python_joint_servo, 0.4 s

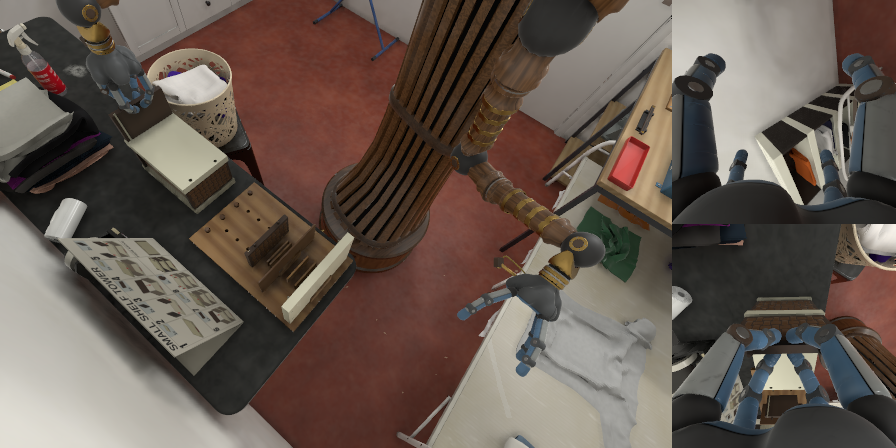R joints 52 78 -95 69 81 -81 -130, 786 -469 1007, 0 1 -100, -85 53 1, 21, tips 0 -19 179, 19 -1 178, -1 21 178, -22 1 178. L joints 26 -8 50 123 54 -86 -21, 380 663 1001, 81 14 -57, -40 -59 -71, 195, tips 0 110 179, 110 0 179, 0 -110 179, -110 0 179. Torso joints 478. Base. Camera 823 462 1803, -34 -29 -90, -80 60 10
right.servo_j([0.904, 1.362, -1.651, 1.198, 1.414, -1.418, -2.275])
right.gripper.move(0.021)
right.move_thumb(0.000, -0.019, 0.179)
right.move_index(0.019, -0.001, 0.178)
right.move_middle(-0.001, 0.021, 0.178)
right.move_ring(-0.022, 0.001, 0.178)
left.servo_j([0.448, -0.136, 0.871, 2.140, 0.935, -1.494, -0.372])
left.gripper.move(0.195)
left.move_thumb(0.000, 0.110, 0.179)
left.move_index(0.110, 0.000, 0.179)
left.move_middle(0.000, -0.110, 0.179)
left.move_ring(-0.110, 0.000, 0.179)
torso.move(0.478)
base.move(0.000, 0.000, 0.000)

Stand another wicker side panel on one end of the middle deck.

right.servo_j([0.903, 1.361, -1.651, 1.196, 1.413, -1.417, -2.276])
right.gripper.move(0.025)
right.move_thumb(0.000, -0.022, 0.179)
right.move_index(0.021, -0.001, 0.178)
right.move_middle(-0.001, 0.023, 0.178)
right.move_ring(-0.024, 0.001, 0.179)
